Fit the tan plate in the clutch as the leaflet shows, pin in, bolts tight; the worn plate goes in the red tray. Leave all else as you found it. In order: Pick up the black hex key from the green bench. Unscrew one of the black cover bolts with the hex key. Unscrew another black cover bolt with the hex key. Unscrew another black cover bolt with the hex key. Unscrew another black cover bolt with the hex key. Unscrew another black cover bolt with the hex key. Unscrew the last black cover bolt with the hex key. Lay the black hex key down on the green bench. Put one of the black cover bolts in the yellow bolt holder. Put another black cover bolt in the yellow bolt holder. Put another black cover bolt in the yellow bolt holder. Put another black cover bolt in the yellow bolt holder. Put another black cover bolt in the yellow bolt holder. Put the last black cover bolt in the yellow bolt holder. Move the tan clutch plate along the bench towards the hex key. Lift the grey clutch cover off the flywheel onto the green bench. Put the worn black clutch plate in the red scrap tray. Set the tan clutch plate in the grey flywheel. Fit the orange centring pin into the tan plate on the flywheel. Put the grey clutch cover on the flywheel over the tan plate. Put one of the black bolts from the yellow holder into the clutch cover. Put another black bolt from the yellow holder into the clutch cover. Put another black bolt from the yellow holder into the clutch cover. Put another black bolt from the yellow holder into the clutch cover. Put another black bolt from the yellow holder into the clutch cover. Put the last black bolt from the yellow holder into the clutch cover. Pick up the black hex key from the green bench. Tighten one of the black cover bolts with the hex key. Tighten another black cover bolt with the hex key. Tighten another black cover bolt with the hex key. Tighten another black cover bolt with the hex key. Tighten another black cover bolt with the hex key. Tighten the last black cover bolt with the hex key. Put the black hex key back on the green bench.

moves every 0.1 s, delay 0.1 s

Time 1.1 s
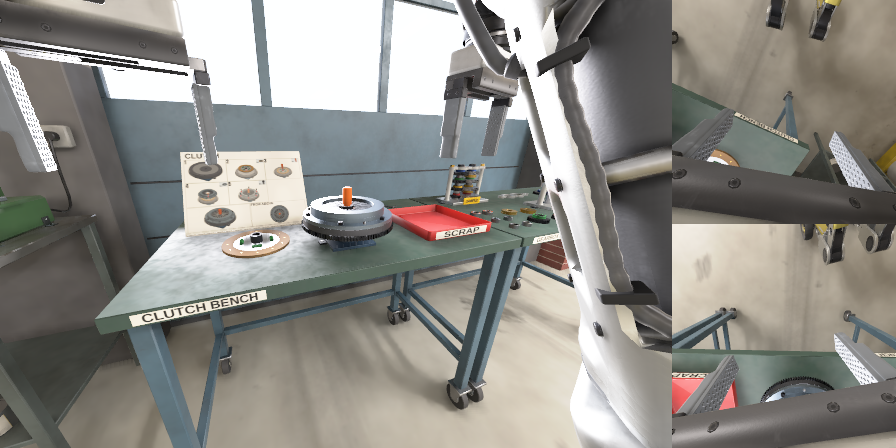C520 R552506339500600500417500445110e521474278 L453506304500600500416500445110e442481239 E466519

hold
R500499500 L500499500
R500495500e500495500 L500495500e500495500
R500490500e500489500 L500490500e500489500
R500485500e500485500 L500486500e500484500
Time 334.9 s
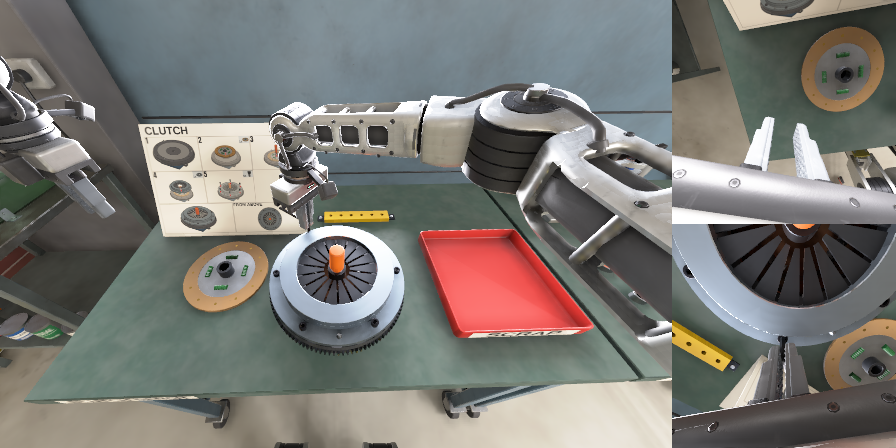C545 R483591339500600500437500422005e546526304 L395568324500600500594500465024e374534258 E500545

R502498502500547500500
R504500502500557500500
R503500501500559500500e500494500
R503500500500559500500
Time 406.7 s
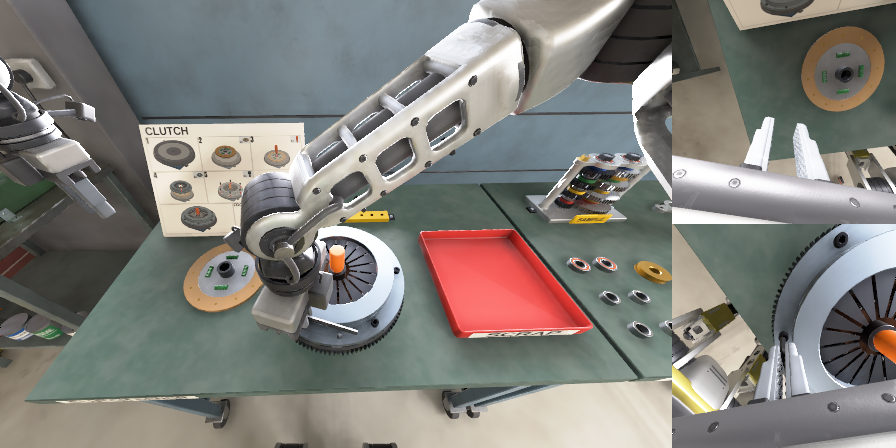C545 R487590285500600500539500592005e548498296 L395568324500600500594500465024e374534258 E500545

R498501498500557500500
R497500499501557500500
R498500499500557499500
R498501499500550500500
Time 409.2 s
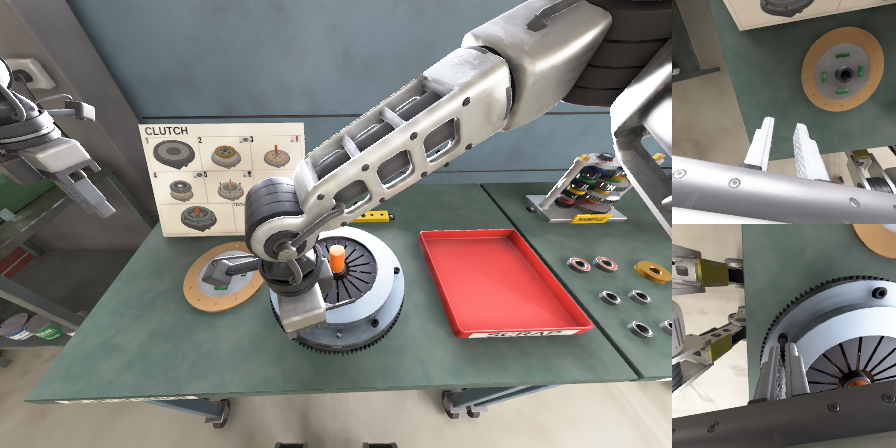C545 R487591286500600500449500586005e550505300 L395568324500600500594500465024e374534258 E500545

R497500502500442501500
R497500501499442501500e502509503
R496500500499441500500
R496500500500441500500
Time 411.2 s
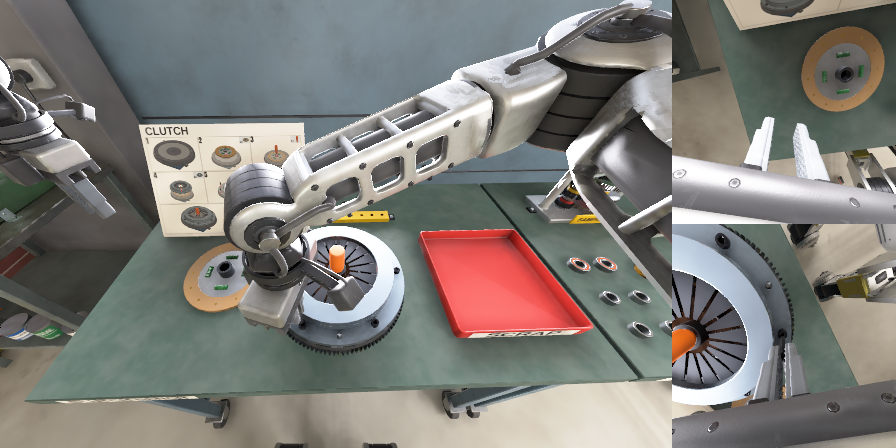C545 R484585286500600500467500405005e552510301 L395568323500600500594500465024e374534258 E500545

R503460505500532500500
R507471511500542499500
R511487518499550499500e513484493
R513497522500554500500e515487494
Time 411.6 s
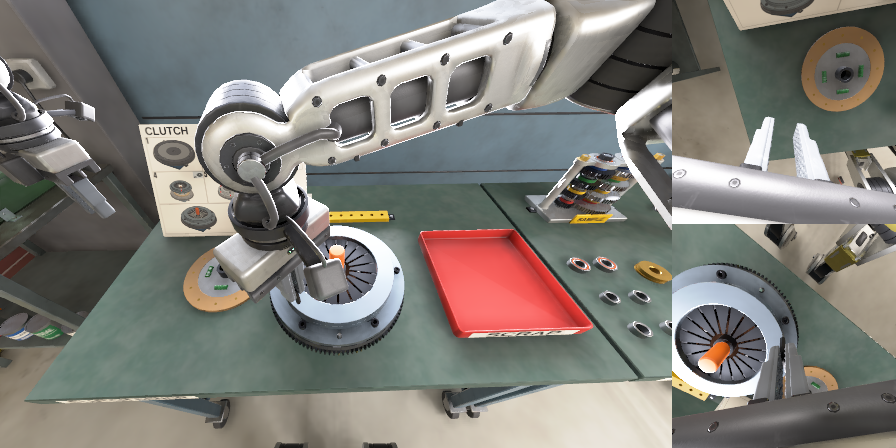C545 R486572289500600500423500436005e557502298 L395568324500600500594500465024e374535258 E500545

R514499522500554500500e515490495
R514500521500554500500e513490495
R514500521501554500500e512490494
R514500520501554500500e510490493
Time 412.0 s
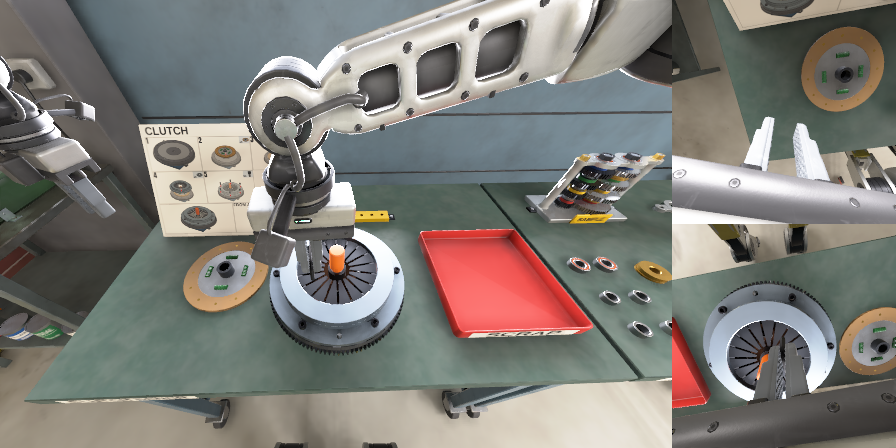C545 R492571298500600499400500503005e561499297 L395568324500600500594500465024e374534258 E500545

R514500519500554500500e508490493
R514500519500554500500e507490494
R513500519500554500500e505490494
R512500518500554500500
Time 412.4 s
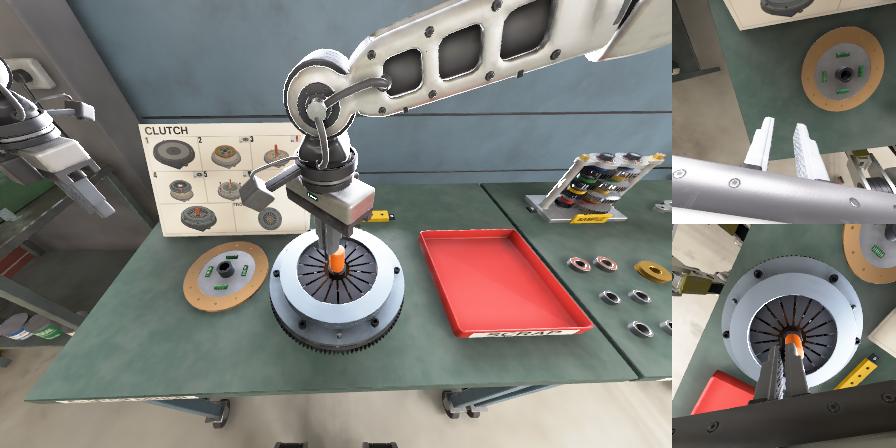C545 R499571307500600500442500582005e566493293 L395568324500600500594500465024e374534258 E500545

R512500518500554499500
R512500518500554499500
R511500518501554500500e498489493
R510500518501554500500e495488492
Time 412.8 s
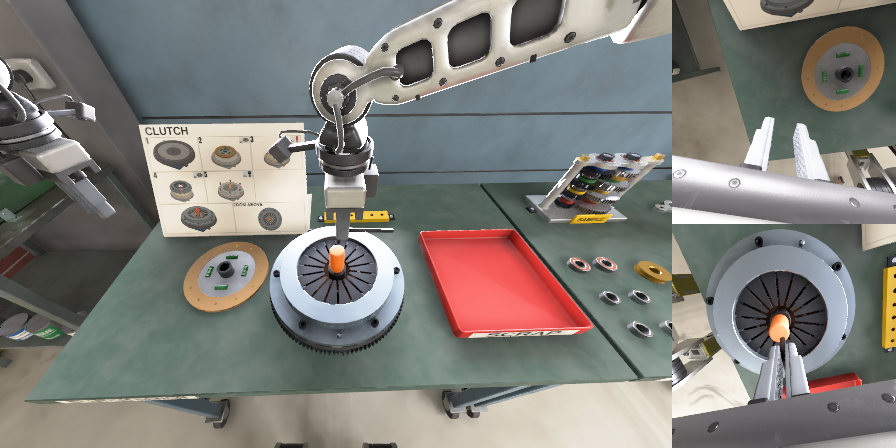C545 R504571315500600499521501598005e566489290 L395568324500600500594500465024e374534258 E500545

R510500518500553499500
R509500518500553499500
R508500519500554500500e496497499
R508499519500554500500e500502502
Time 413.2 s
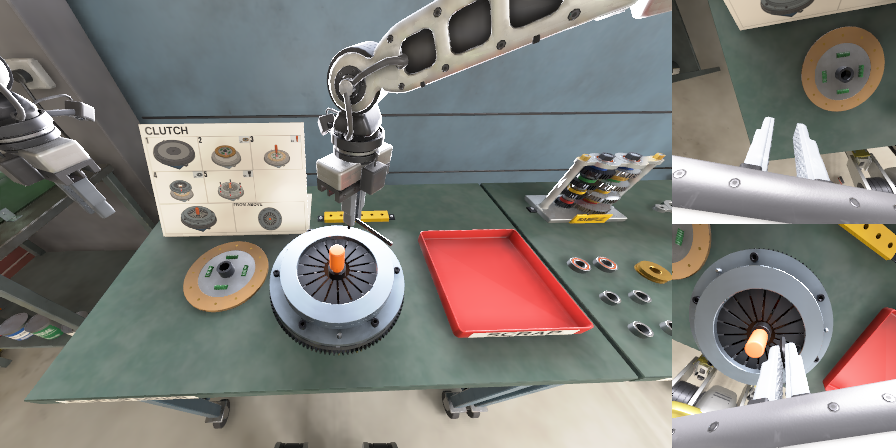C545 R508571323500600500585500552005e564487289 L395568323500600500594500465024e374534258 E500545

R509500520500554500500e504509506
R509500521501554500500e505511507
R508501520500553500500e504513508
R507507518500549500500e504516509
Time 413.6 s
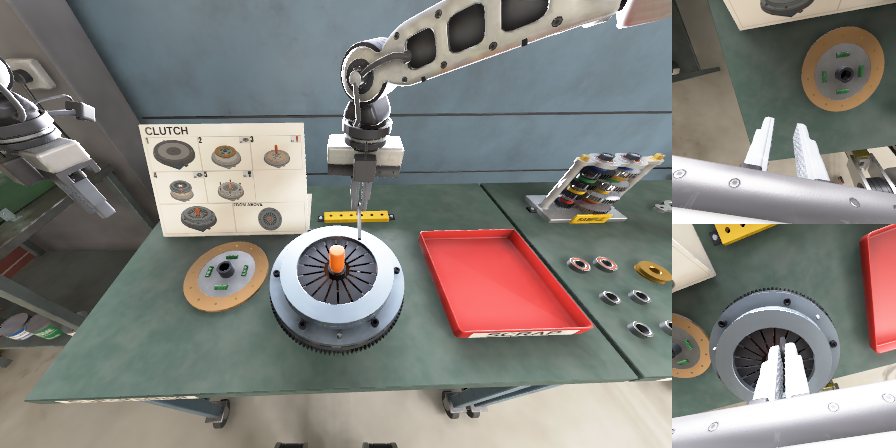C545 R512571331500600500599500483005e565490291 L395568324500600500594500465024e374534258 E500545

R506514515500544499500e501516509
R503520509500532499500e500515509
R500525503500520500500e500516509
R499527501500515500500e499515508
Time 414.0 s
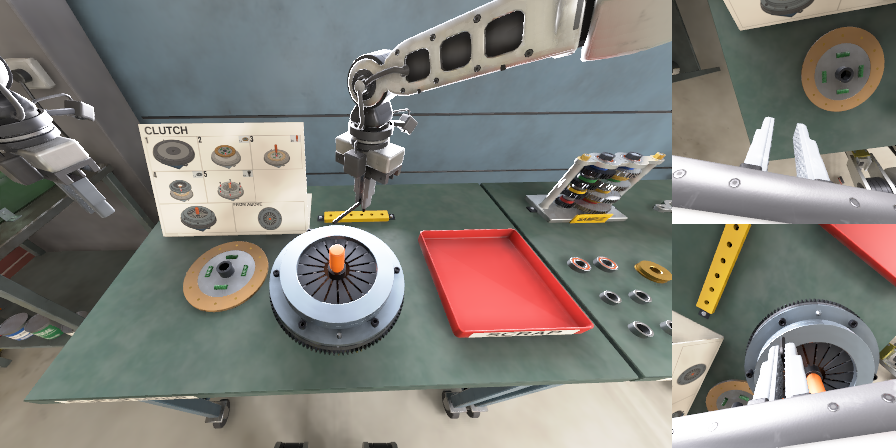C545 R514578337500600500566499425005e566498296 L395568324500600500594500465024e374535258 E500545

R500526500500513500500e500515507
R499523500501512500500e501516507
R500520500500510500500
R500511500500506500500
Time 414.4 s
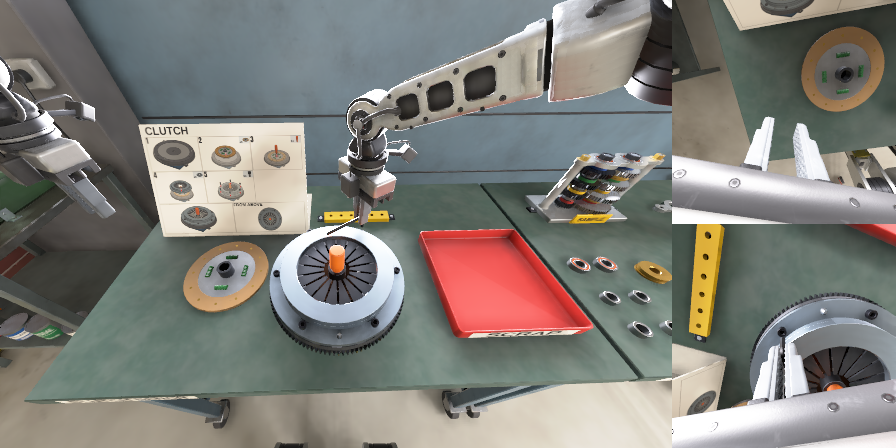C545 R514589337500600500550500414005e566505299 L395568324500600500594500465024e374534258 E500545

hold
R500500500
R500500500
hold
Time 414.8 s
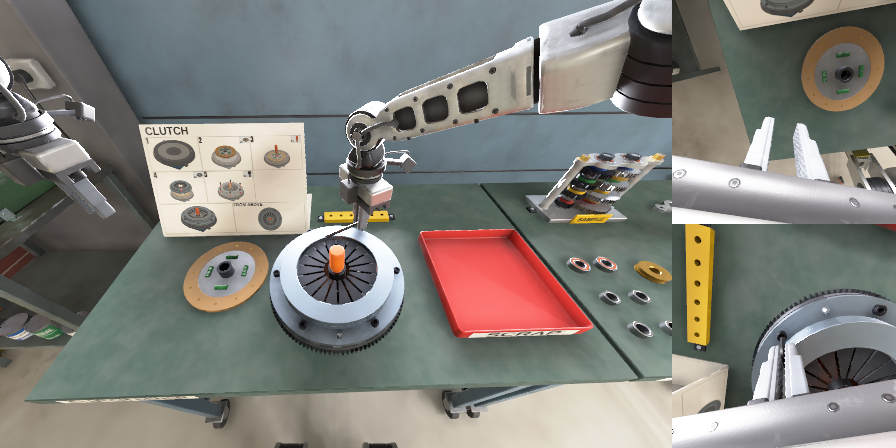C545 R514591338500600500547500412005e566505299 L395568324500600500594500465024e374535258 E500545

R500502500500498501500
R499503500500496501500
R500503500500494500500
R500502500500494500500
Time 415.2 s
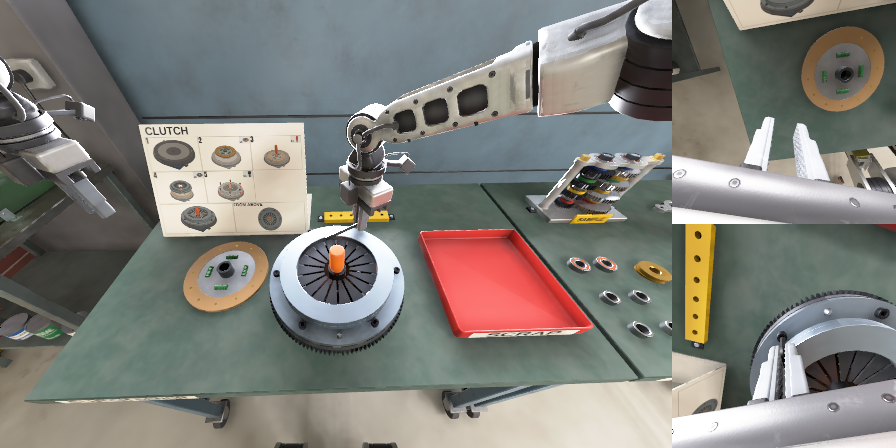C545 R514592338500600500552500415005e566506299 L395568324500600500594500465024e374534258 E500545

R500503500
hold
hold
R500498500
R500495500
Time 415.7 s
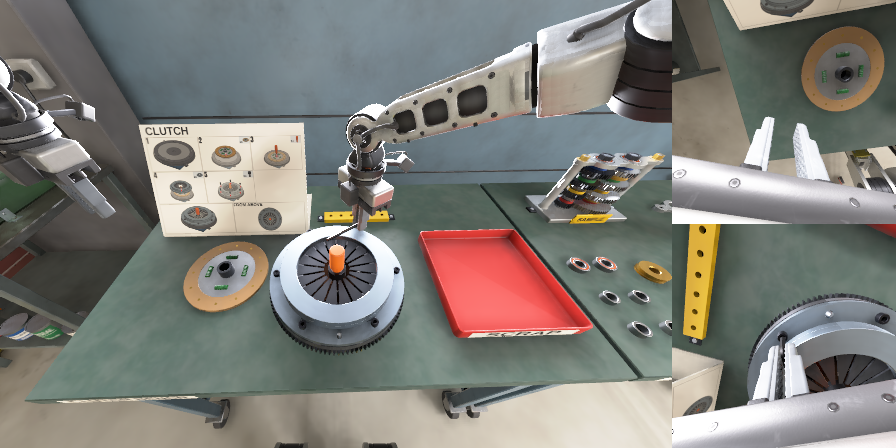C545 R514592338500600500555500416005e566506299 L395568324500600500594500465024e374535258 E500545

R500496501500504500500
R500500500500508500500
R500502500500506500500
hold
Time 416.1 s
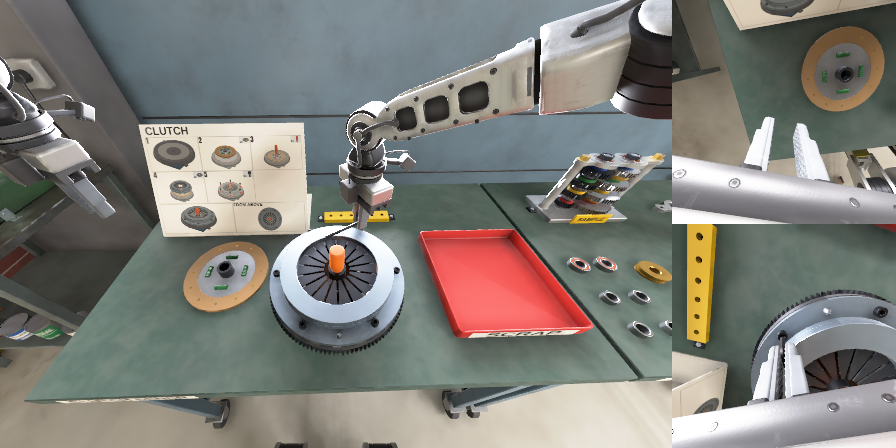C545 R514591338500600500548500412005e566505299 L395568324500600500594500465024e374534258 E500545

hold
hold
R500502500
R500504500
R500503500500495500500
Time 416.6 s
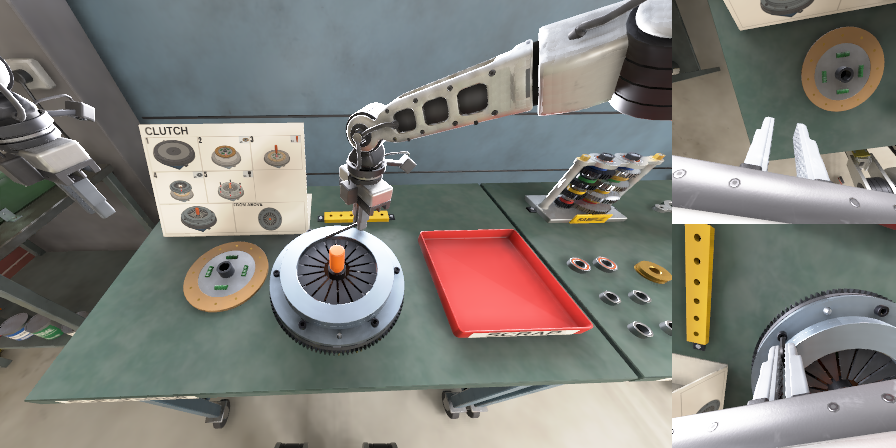C545 R514592338500600500548500412005e566506299 L395568324500600500594500465024e374534258 E500545

R500502500500491500500
R500502500500489500500
R500502500500488500500
R501502500500488500500
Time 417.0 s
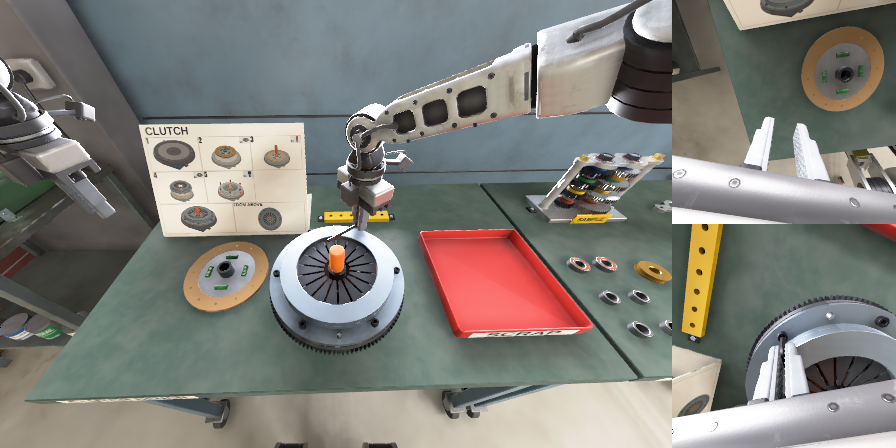C545 R514592338500600500561500421005e566507299 L395568324500600500594500465024e374534258 E500545

R501502499500489500500
R501502499500489500500
R501502499500488500500
R501502499499488500500
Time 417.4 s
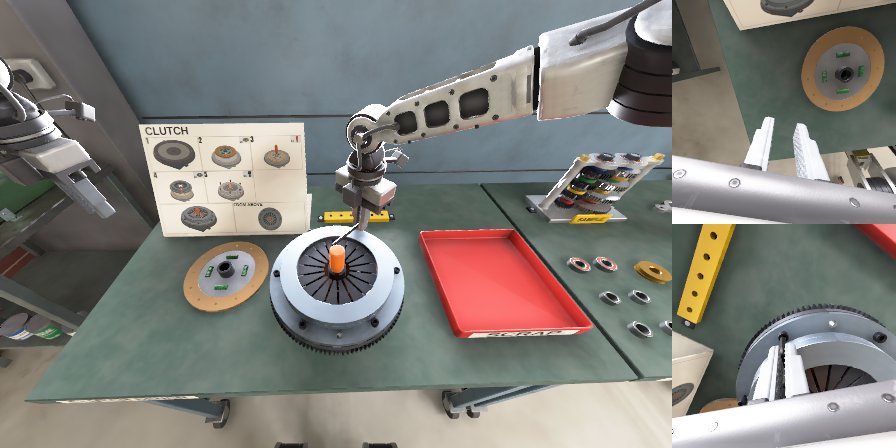C545 R514592338500600501573500432005e568507299 L395568324500600500594500465024e374535258 E500545

R501502499499488500500
R501502499500488500500
R501502499500489500500
R501502499499489500500
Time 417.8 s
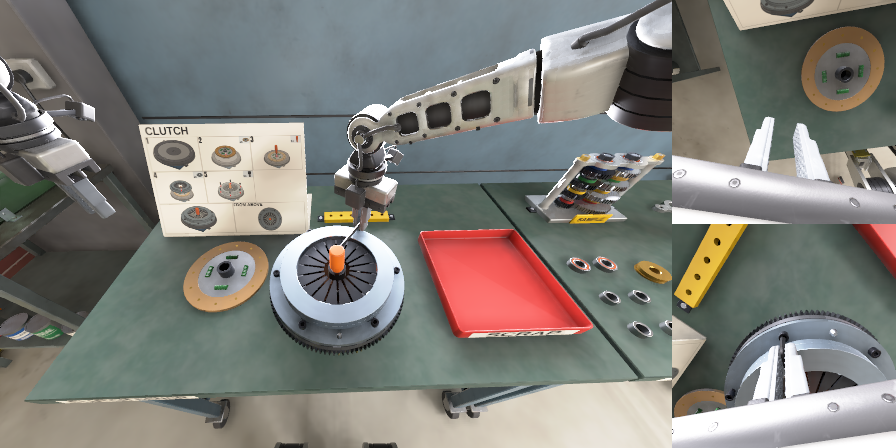C545 R514592337500600501583501444005e568508300 L395568324500600500594500465024e374535258 E500545

R501502499499488500500
R501502499500488500500
R501502499500488500500
R502502499500488500500
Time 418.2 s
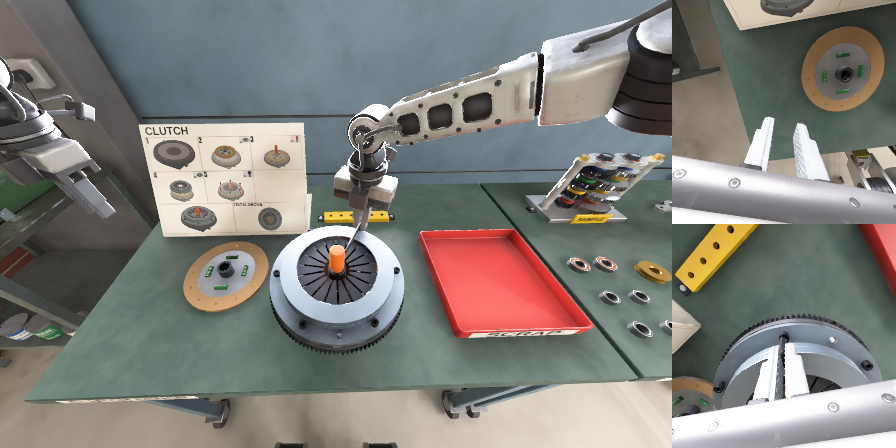C545 R514592337499600500592501461005e569509300 L395568324500600500594500465024e374535258 E500545

R502502499499489499500
R501502499499489499500
R501502499500488500500
R501502499500488500500
